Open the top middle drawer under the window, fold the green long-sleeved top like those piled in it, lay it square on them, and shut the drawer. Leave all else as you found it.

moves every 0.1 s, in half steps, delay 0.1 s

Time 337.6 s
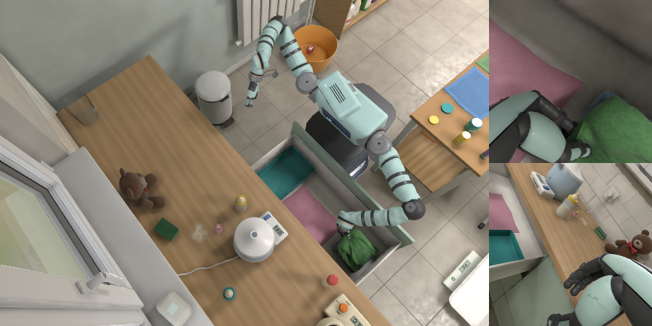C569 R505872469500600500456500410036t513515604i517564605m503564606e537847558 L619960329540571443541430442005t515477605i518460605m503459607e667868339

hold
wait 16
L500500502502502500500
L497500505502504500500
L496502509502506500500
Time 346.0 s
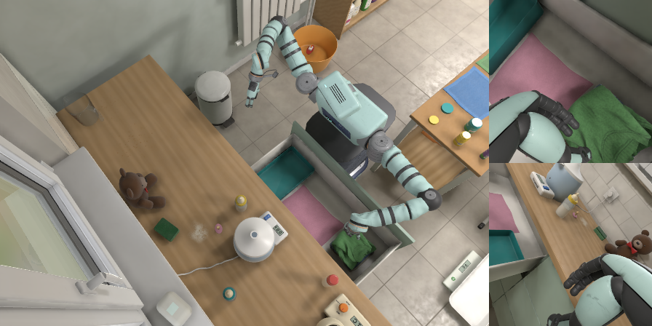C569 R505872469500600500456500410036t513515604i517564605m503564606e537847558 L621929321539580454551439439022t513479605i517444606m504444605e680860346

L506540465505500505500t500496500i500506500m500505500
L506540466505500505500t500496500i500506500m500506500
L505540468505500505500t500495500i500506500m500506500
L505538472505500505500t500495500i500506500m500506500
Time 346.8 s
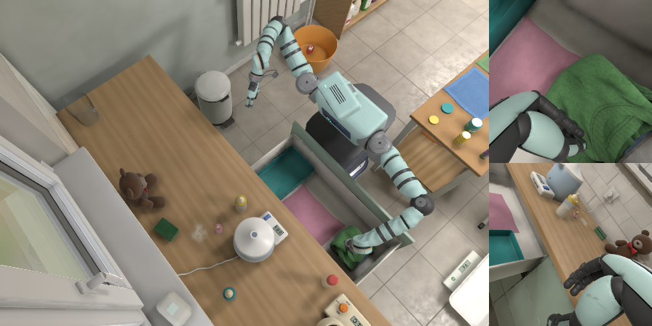C569 R505872469500600500456500410036t513515604i517564605m503564606e537847558 L623947307534586461555448435000t513468605i517458605m504457606e673864342

L503522488503500503500t501490497i500506498m500504498
L502522490503500503500t500496498i500502499m500501499
L501524494t500497499
L501518496501502502500t501497499
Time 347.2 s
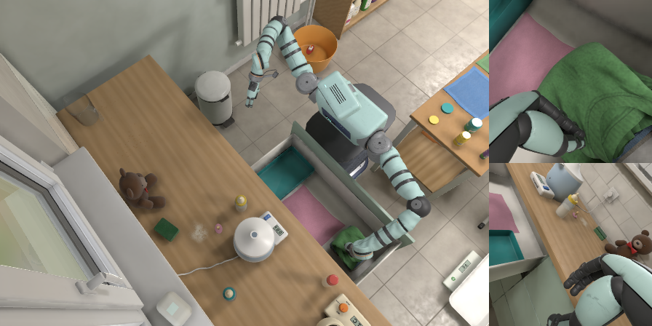C569 R505872469500600500456500410036t513515604i517564605m503564606e537847558 L623953305532587463557452433000t512466605i518459605m503459605e671866340

L502514499t501495499i500502500m500501500
L502512500t503481492i498513494m500507497
L502512500t505468482i497522487m501511494
L500510500t506464476i495526483m502513492
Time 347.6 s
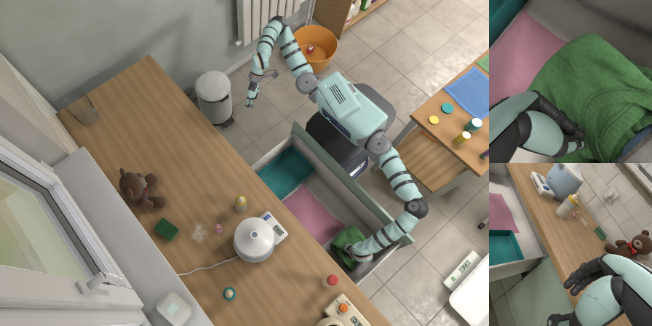C569 R505872469500600500456500410036t513515604i517564605m503564606e537847558 L623957304531588464556452433000t512464604i518460605m503461604e669867340

L500510500t507467478m502511493
L501512502
L501512502t507470480
Li496521486
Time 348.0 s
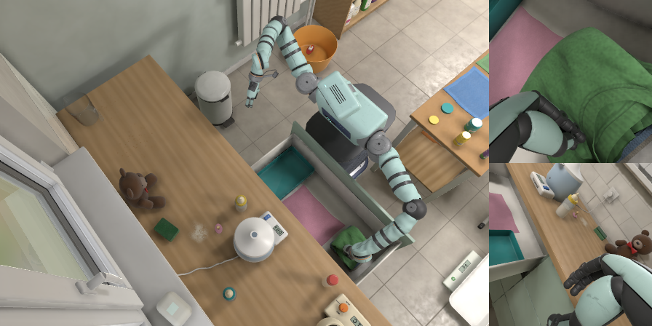C569 R505872469500600500456500410036t513515604i517564605m503564606e537847558 L623959304531588463557452433000t511459602i518465603m503463604e668868339

hold
hold
hold
hold
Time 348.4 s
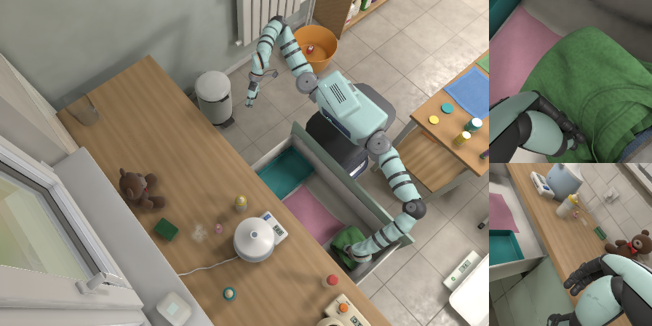C569 R505872469500600500456500410036t513515604i517564605m503564606e537847558 L623959304531588463557452433000t511459602i517465603m503463604e668868339

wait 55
L502502500
L502500500
L503500497
L502502492
L501502488
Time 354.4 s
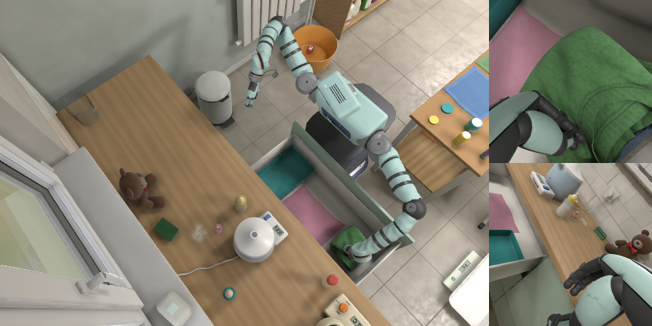C569 R505872469500600500456500410036t513515604i517564605m503564606e537847558 L623959303531588463557452433000t512457601i518464603m503463603e668869339

L501502486
L501502486
L501502488t506475482
L501502488
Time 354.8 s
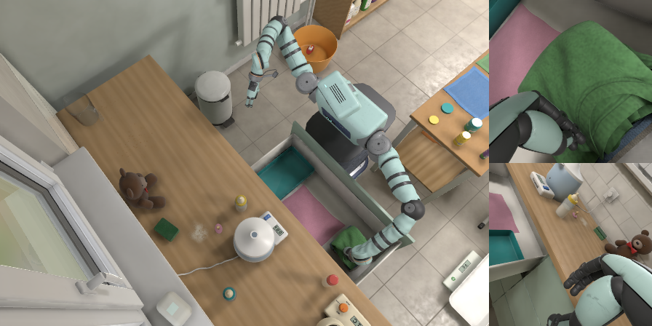C569 R505872469500600500456500410036t513515604i517564605m503564606e537847558 L623959301531588464557452433000t512455600i517466602m504464603e667869339

L501500488m501507496
L500500492
hold
hold
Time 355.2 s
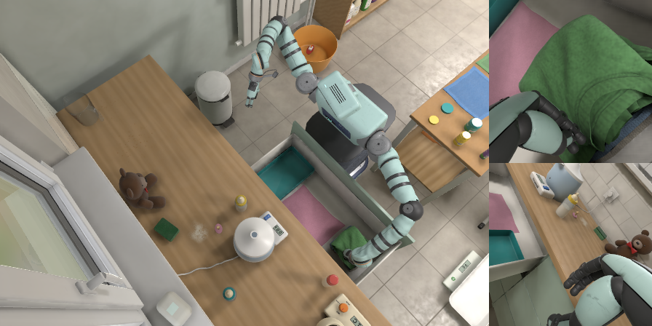C569 R505872469500600500456500410036t513515604i517564605m503564606e537847558 L623959299531588464557452433000t511454600i517466602m504468600e666870338

hold
hold
hold
hold
Lt506477484
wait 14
L502488500
L501478502t505482488i497514491m500501499
L500474502500498502500t503498499i500501499m499491503
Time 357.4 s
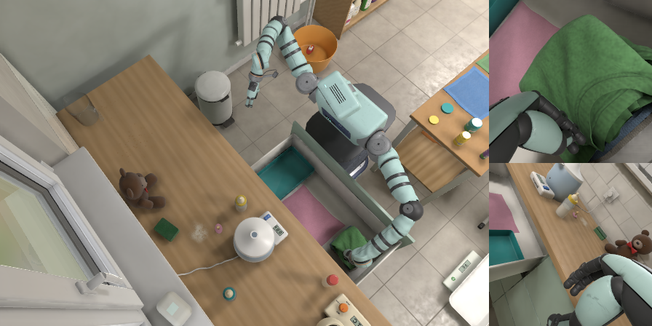C569 R505872469500600500456500410036t513515604i517564605m503564606e537847558 L623958299531588463556452433000t511454600i517466602m504468600e667869339

L499470504t501515504i501486503m498482505
L498456508500498500500t501519505i500483503m499484505
L499444512499496498500i500486502m499485505
L500440518497494497500
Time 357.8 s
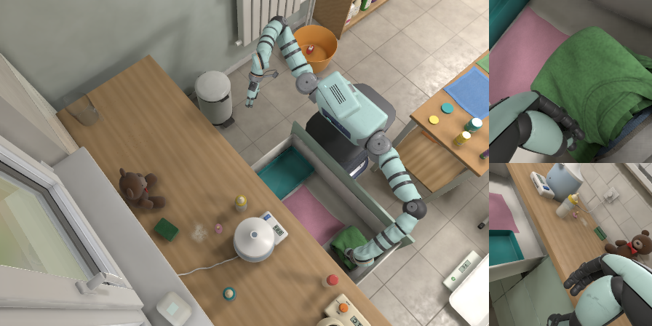C569 R505872469500600500456500410036t513515604i517564605m503564606e537847558 L623950300531588464558452434000t512454599i518459603m504465598e670866340

L501440523497494497500t500520505i501489504m499486507
L500438525499492498500i501489504m499486507
L500434527499492498500t499521505m498485508
L503434532499492496500i501489504m498485508
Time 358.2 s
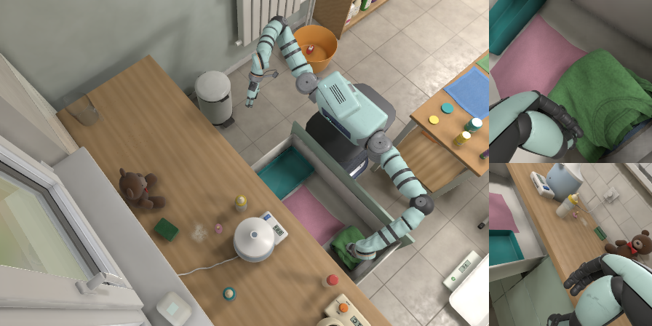C569 R505872469500600500456500410036t513515604i517564605m503564606e537847558 L622937304534586463560450438000t512455598i518457603m504464597e676861344

L504434534499492496500t498520505i502488504m498485508
L504436536499492498500t498519505
L503440538499492498500i500498500m500493502
L502462525499494498500t500503501
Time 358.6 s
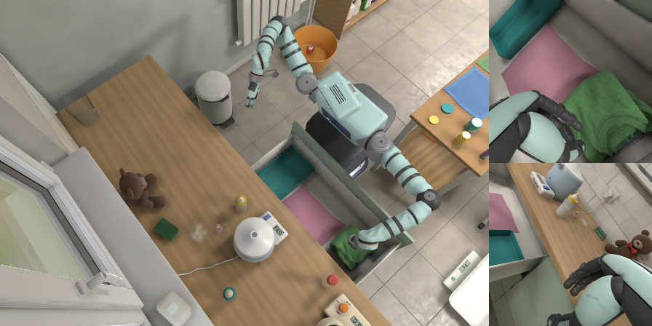C569 R505872469500600500456500410036t513515604i517564605m503564606e537847558 L623923312538585464563447443013t511474603i520446607m502450605e682859347

Lt501500501i499501500
Li499501500
hold
Li499501499
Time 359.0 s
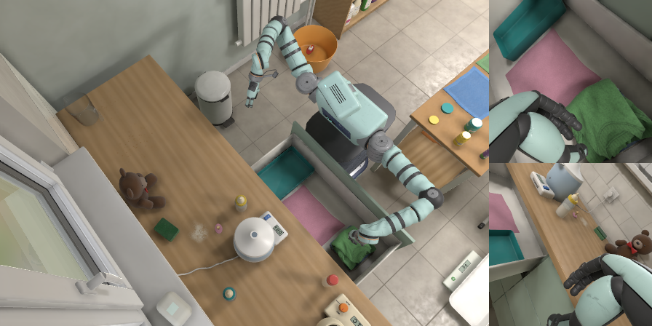C569 R505872469500600500456500410036t513515604i517564605m503564606e537847558 L623920314540584464563446444015t511475604i519447607m503448605e682859348

Lt501499501m501500500
hold
hold
L501498502
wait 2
L507476496503486505500t500502500i500498500m500498500
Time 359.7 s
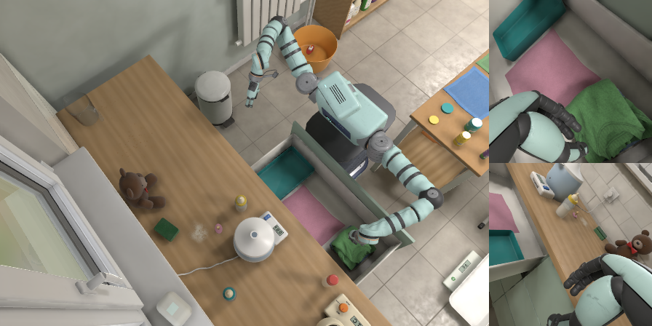C569 R505872469500600500456500410036t513515604i517564605m503564606e537847558 L623920314540584464563446444013t512474605i518448606m504448605e682859348

L513454489504474507500t500508500i500492500m500492500
L513448487504470507500t500513500i500487500m500487500
L513450487504470507500t500517500i500484500m500484500
L515450487504470507500t500518500i500483500m500483500
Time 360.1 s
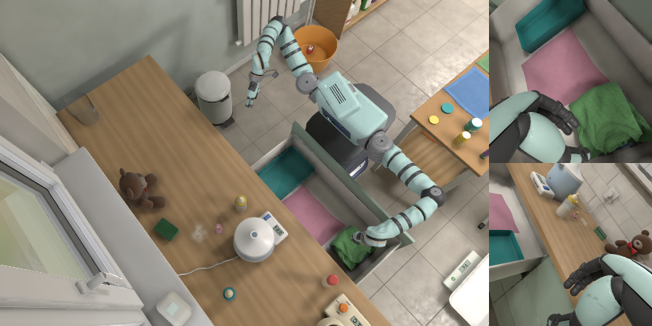C569 R505872469500600500456500410036t513515604i517564605m503564606e537847558 L626910311541588476577452457038t512485605i518435606m504435605e685858349

L516450485504470507500t500519500i500482500m500482500
L516450485502470507500t501518499i499485500m500482500
L513452487502472507500t501513498i499489498m500486499
L510470494503482503500i500493498
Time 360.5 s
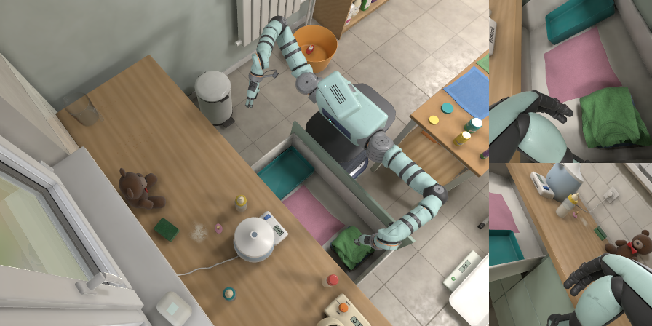C569 R505872469500600500456500410036t513515604i517564605m503564606e537847558 L629900308540591488587458475080t513507604i518415605m504413606e687858351

Lm500497500
hold
Lt500501500
hold
hold
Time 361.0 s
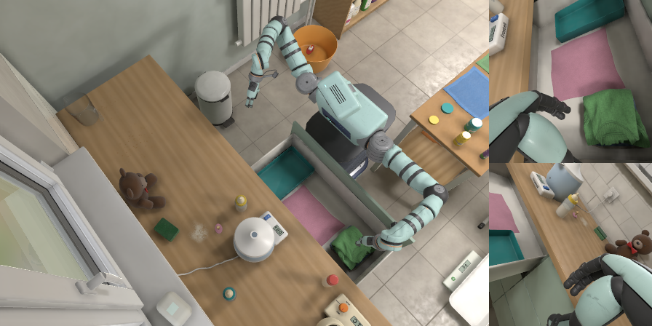C569 R505872469500600500456500410036t513515604i517564605m503564606e537847558 L630899308541591490588458477081t513511603i518411604m503410605e687858351

hold
B498497500
B494486500
B487472500
B482462499
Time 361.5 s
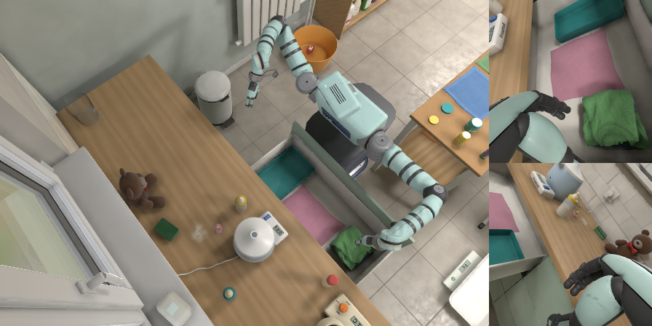C569 R505872471500600501456501410036t513515604i517564605m503564606e535847565 L629901311540591491588459476081t513511603i518411604m503410605e685858357

B481459499
B483464499
B488475500
L503508486 B494489500
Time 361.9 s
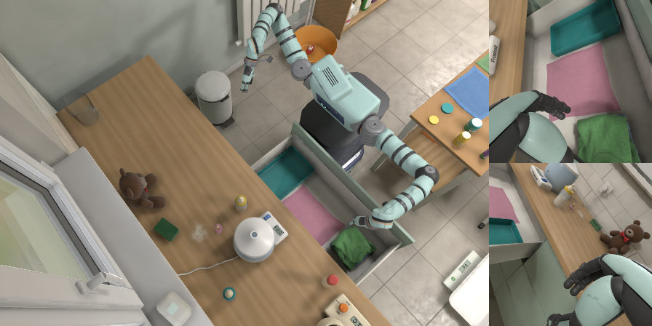C569 R499872493500600499456499410036t513515604i517564605m503564606e530847581 L623898332541591489588458477081t513511603i518411604m503410605e680858374

B492494500
B482488500
L506490510498500501500 B470479501
B461472501
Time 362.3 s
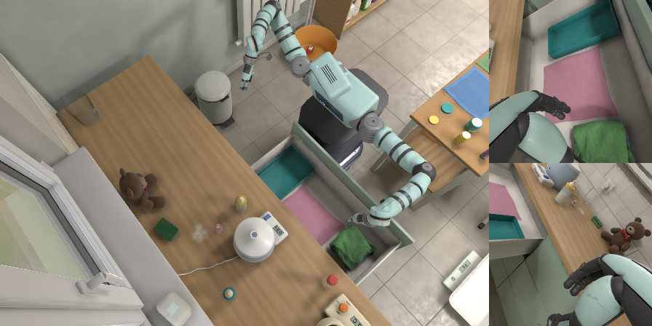C569 R500872496500600501456501410036t513515604i517564605m503564606e533847591 L624901335541591491588458476081t513511603i518411604m503410605e683858383

B456468500
B455467500
B458470501
B465475501
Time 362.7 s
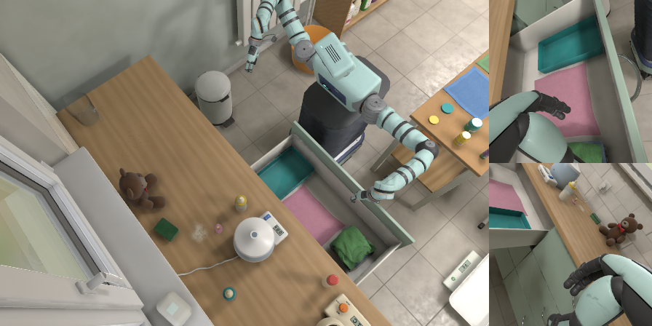C569 R506872523500600500456500410036t513515604i517564605m503564606e538847613 L631898362540591489588458477081t513511603i518411604m503410605e689858406

B475482500
B486491500
hold
hold
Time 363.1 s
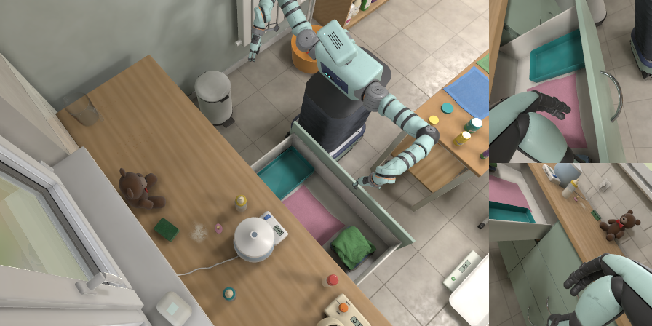C569 R509872534500600500456500410036t513515604i517564605m503564606e540847621 L633898373540591489588458477081t513511603i518411604m503410605e691858414

hold
hold
hold
hold
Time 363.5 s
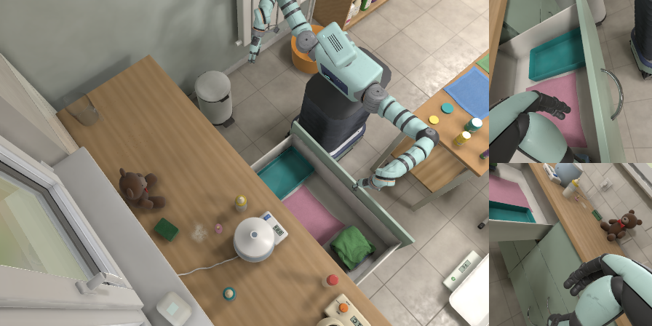C569 R509872532500600500456500410036t513515604i517564605m503564606e541847622 L633899371540591489588458477081t513511603i518411604m503410605e691858415

hold
hold
hold
L507496504
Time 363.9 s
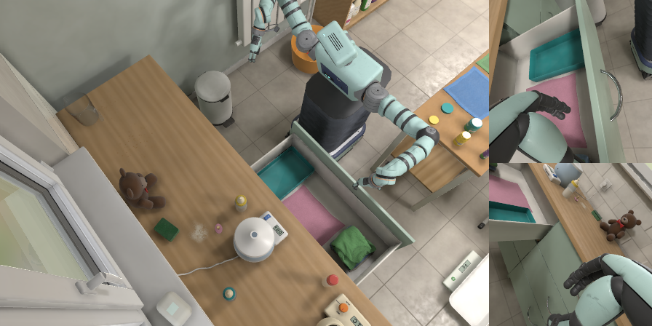C569 R509872532500600500456500410036t513515604i517564605m503564606e540847622 L633899372540591489588458477081t513511603i518411604m503410605e691858414

L533496510
L560498514500498500500
L574500516500496500500
L576504516500496502500
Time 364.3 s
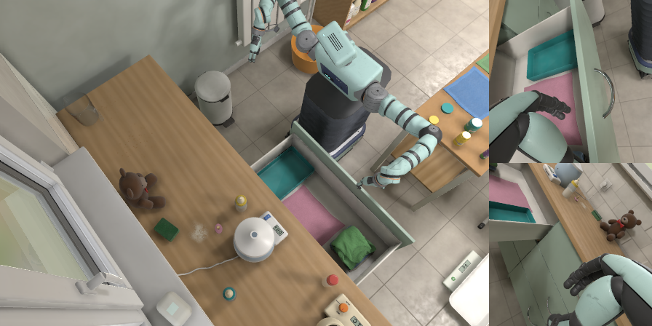C569 R509872532500600500456500410036t513515604i517564605m503564606e540847622 L642899374540591490588458478081t513511603i518411604m503410605e699859420

L572508515501496502500
L568514516502494500500
L555532517501492504500e535516535
L539550516502490509500e530520530
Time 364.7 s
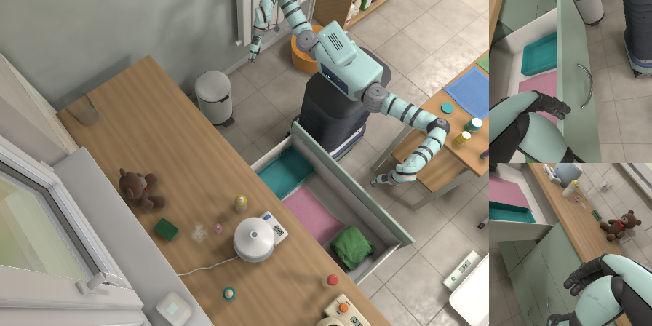C569 R509872532500600500456500410036t513515604i517564605m503564606e540847621 L658903377539592492590460481081t513511603i518411604m503410605e709861430

L526562510502490509500e522518522
L517566506502492509500e515516514
L511566505502490509500
L507564506500488510500
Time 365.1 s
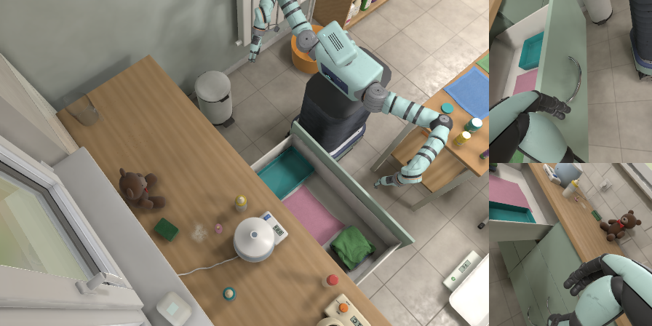C569 R509872532500600500456500410036t513515604i517564605m503564606e540847622 L663918379533594496593467487081t513511603i518411604m503410605e713865434

L505556505497480512500
L503548503497474512500
L501546502499472512500
L501548504499470512500
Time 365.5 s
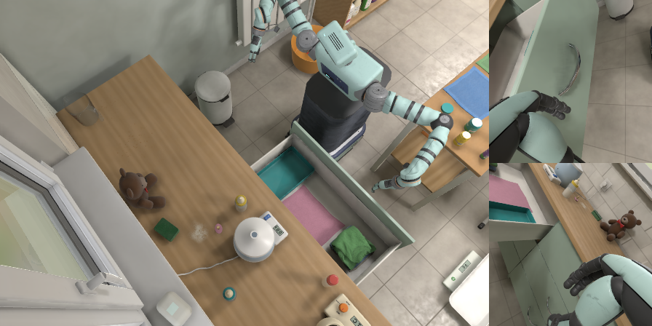C569 R509872532500600500456500410036t513515604i517564605m503564606e540847622 L663931380525597500597475503081t513511603i518411604m503410605e715867437

L501546504497470512500e507504512
L501540504497470514500e504494509
L501534504497470514500e501486506
L501528504497470512500e499484504
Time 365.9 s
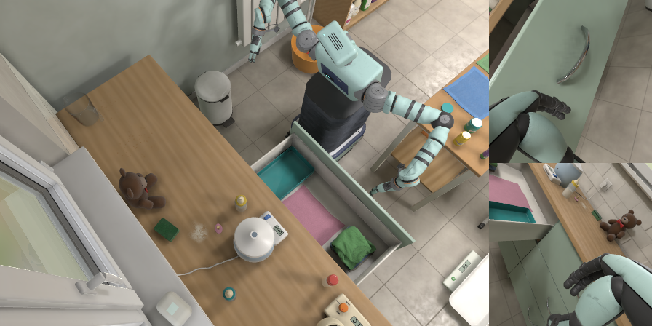C569 R509872532500600500456500410036t513515604i517564605m503564606e540847621 L663941380516599503595484526081t513511603i518411604m503410605e716866439

L499520504497472514500e499482504
L497512503495472513500e497480503
L492508500493472513500e496480501
L489506495491472512500e493484496
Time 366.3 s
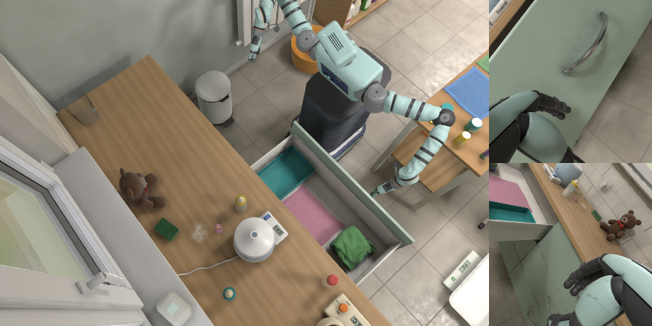C569 R509872532500600500456500410036t513515604i517564605m503564606e540847621 L662946381506600503588494547081t513511603i518411604m503410605e716862440

L487504495491470512500e488480489
L485502494493474513500e485476484
L491500496496484509500e489484487
hold
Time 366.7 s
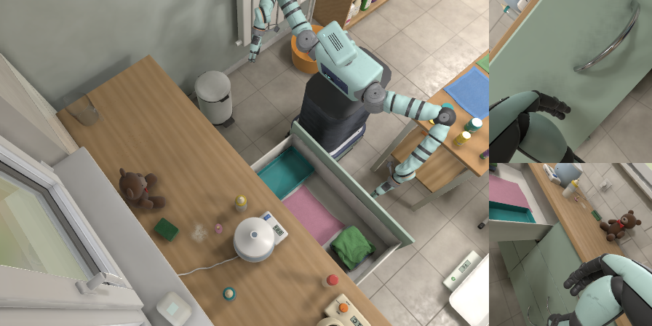C569 R509872532500600500456500410036t513515604i517564605m503564606e540847621 L659948379497600497577504564081t513511603i518411604m503410605e714858438

hold
hold
L494496499
L489496493
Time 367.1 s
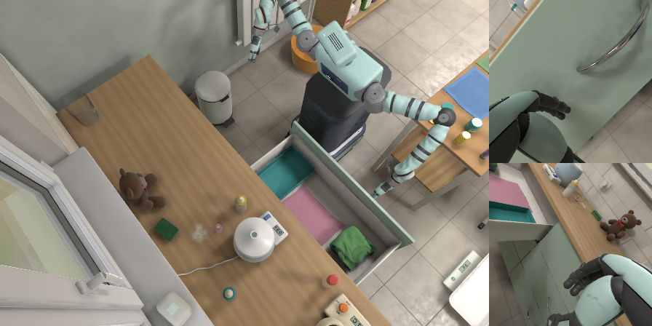C569 R509872532500600500456500410036t513515604i517564605m503564606e540847621 L658948379496600497576505565081t513511603i518411604m503410605e713858438

L490496491
L490496491498500500500
L489496493
L489498493
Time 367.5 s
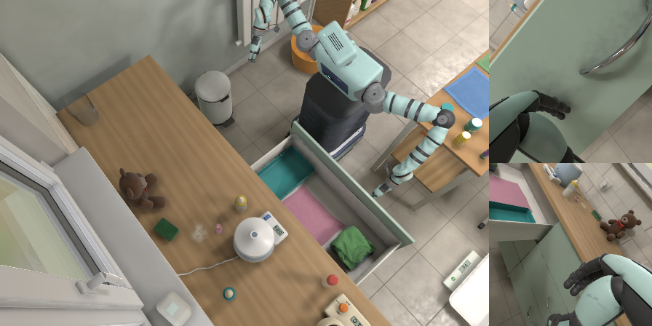C569 R509872532500600500456500410036t513515604i517564605m503564606e540847621 L655948377496600496576505565081t513511603i518411604m503410605e711857434

L486496489
L483498486
L479498483500502502500m500496499
L476498480m500495498
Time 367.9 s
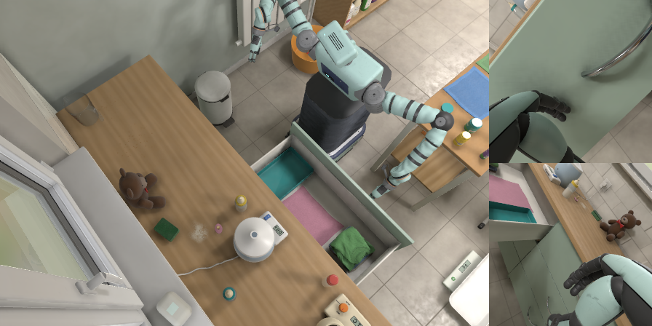C569 R509872532500600500456500410036t513515604i517564605m503564606e540847621 L652948374496600496576506565081t513511603i518411604m504414606e708857431

L476496480498500501500m500494498
L476496480
L473496477498500501500m499494498
L465496473497500505500m499493498
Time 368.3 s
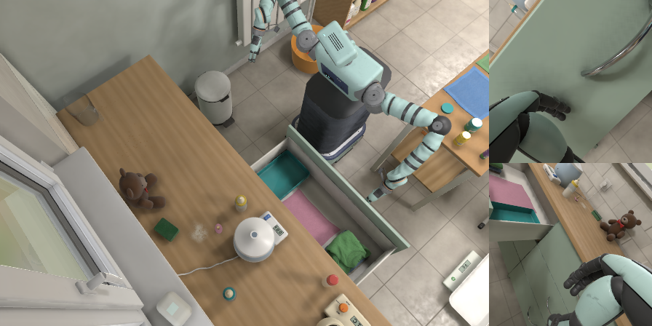C569 R509872532500600500456500410036t513515604i517564605m503564606e540847621 L647948369495600495576507564081t513510603i518411604m504413605e704857425

L462496470495500505500
L460496468495500505500
L461498466494500507500m500493499
L461496466494500507500
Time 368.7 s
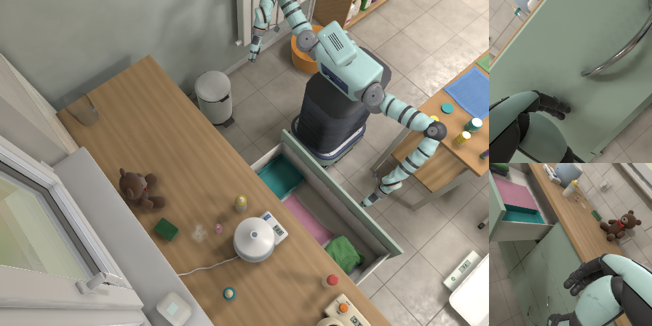C569 R509872532500600500456500410036t513515604i517564605m503564606e540847621 L638948363491599492576512564081t513510603i518411604m503411605e698859419

L460496468494500507500
L460498468492500506500
L462498468493500504500
L462498468495500505500m500496499
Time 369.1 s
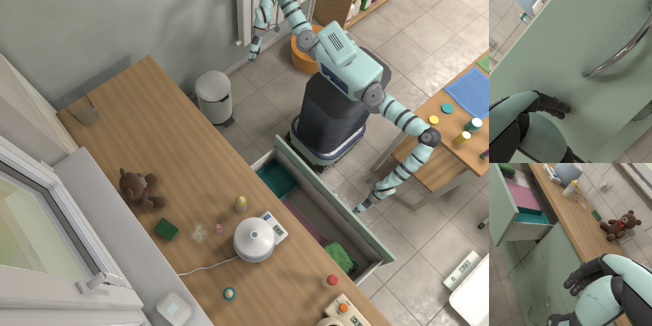C569 R509872532500600500456500410036t513515604i517564605m503564606e540847622 L630948355487598488575518563081t513510603i518411604m503409605e692863414

L461498466495500505500
Re495500497 L461498466494500507500e476530478
Re493500496 L462498468494500507500m500496499e480534481
Re495500497 L464500469495500505500m500497499e479538483
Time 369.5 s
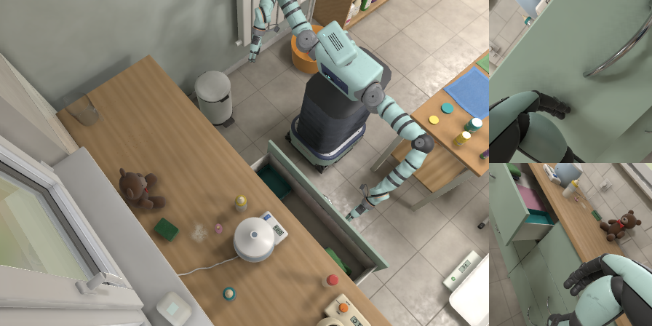C569 R509872532500600500456500410036t513515604i517564605m503564606e540847622 L621949347483597485574523563081t513510603i518411604m503409605e687868409

Re495500497 L463500466494500507500e478540482
Re494502499 L462500468494500507500e477542484
L460500468495500505500
L460498468495500505500m499497499
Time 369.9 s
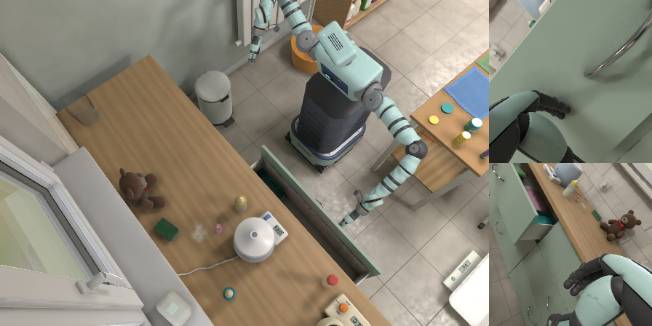C569 R509872532500600500456500410036t513515604i517564605m503564606e540847622 L612949340478596481573529562081t513510603i518411604m504410605e682876405

L461498466494500507500
L462498468494500507500
L469498474
L474498479497500503500m500497499
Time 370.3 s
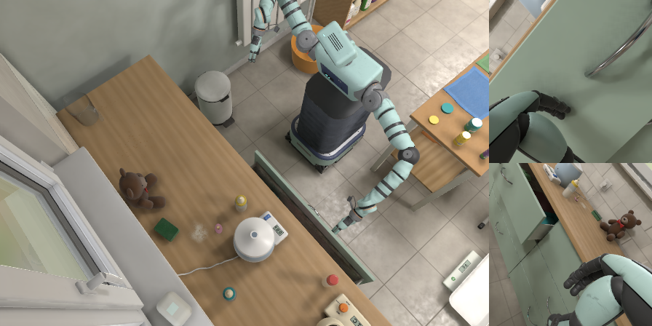C569 R509872532500600500456500410036t513515604i517564605m503564606e540847622 L603950333474594478572534561081t513510603i518411604m503410605e677885403

L478496482497500503500
L479496483
L478496482498500501500
L478498482
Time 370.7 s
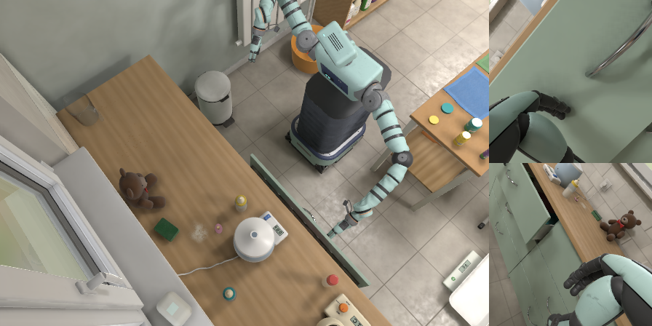C569 R509872532500600500456500410036t513515604i517564605m503564606e540847622 L598950328473593477572536560081t513510603i518411604m504411605e672891402

L479498483498500501500
L481498485498500501500
L487496493
L496496499
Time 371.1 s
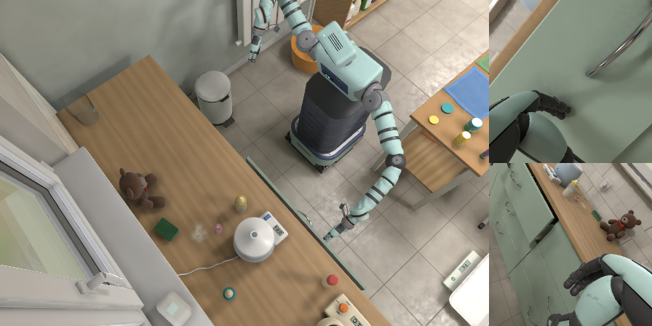C569 R509872532500600500456500410036t513515604i517564605m503564606e540847622 L594950324472593476571537559081t513510603i518411604m504410605e668895402

hold
Lm499498500
L500496500
L493496494
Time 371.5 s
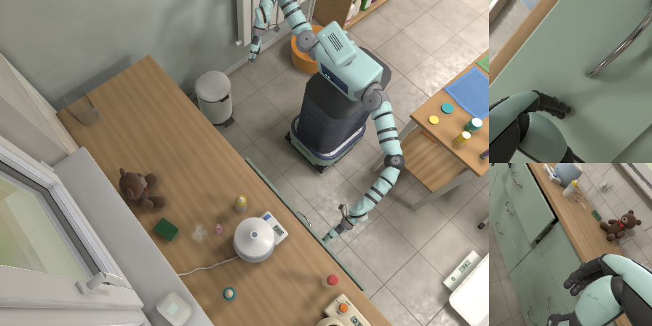C569 R509872532500600500456500410036t513515604i517564605m503564606e540847622 L593950324472593476571537559081t513510603i518411604m503410605e667895402

L484496488m499498500
L479496485
L481498485
L482498488m500497499
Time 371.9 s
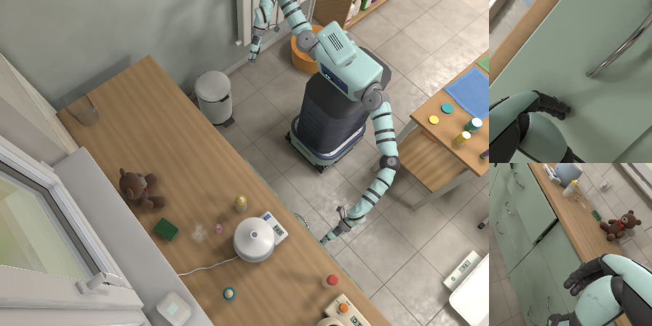C569 R509872532500600500456500410036t513515604i517564605m503564606e540847622 L590950321472593476571537559081t513510603i518411604m503411606e661899401

L484498490
L486496490
L488496491
Lm500497499
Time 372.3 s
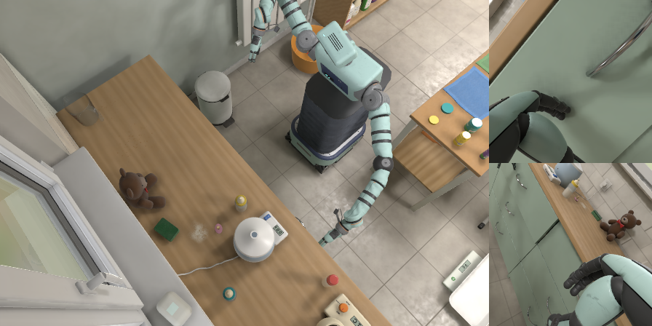C569 R509872532500600500456500410036t513515604i517564605m503564606e540847622 L586950318472593476571537559081t513510603i518411604m503409605e655901401

Lm500499499
Lm500501500
Lm500502501
hold
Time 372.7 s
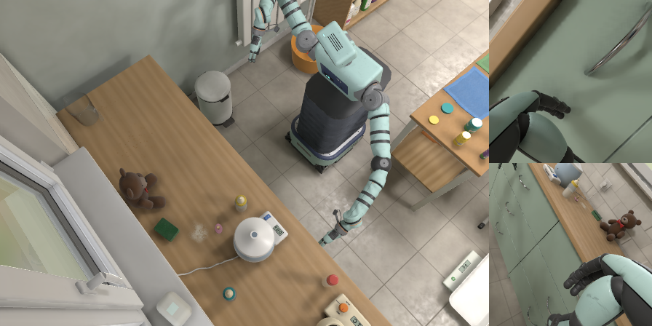C569 R509872532500600500456500410036t513515604i517564605m503564606e541847622 L586950318472593476571537559081t513510603i518411604m503409605e654901401

hold
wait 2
L498496501
L496496499
hold
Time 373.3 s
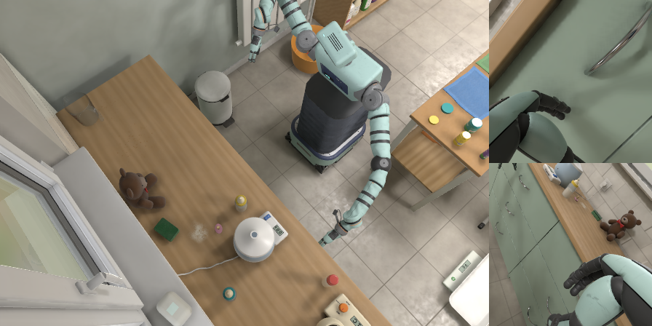C569 R509872532500600500456500410036t513515604i517564605m503564606e541847622 L586950318472593476571537559081t513510603i518411604m503410605e653901401

L500496502
hold
hold
hold
hold
